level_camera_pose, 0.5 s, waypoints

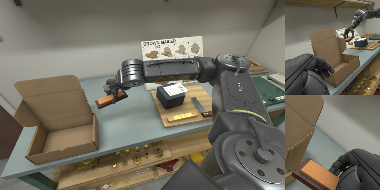R -129 374 399, -23 97 -5, -53 -9 84, 38, tips 12 14 104, 17 62 105, 3 66 105, -11 66 102, -24 61 92. L -482 383 18, 59 79 16, -19 33 -92, 61, tips 12 -3 105, 18 -76 105, 3 -76 105, -10 -77 102, -23 -78 91. Base. Head -40 42. Camera 554, 0 67 74, 100 0 0
R468593350477597495447491584038t500500500i500500500m500500500r500500500l500500500 L380596254559579516481533408061t500500500i500500500m500500500r500500500l500500500 B500500500 E500500

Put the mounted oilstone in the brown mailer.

R449591321477597493440491580023t501535487i500484496m501486496r500493499l499499500 L379596254559579516481533408061 E501500
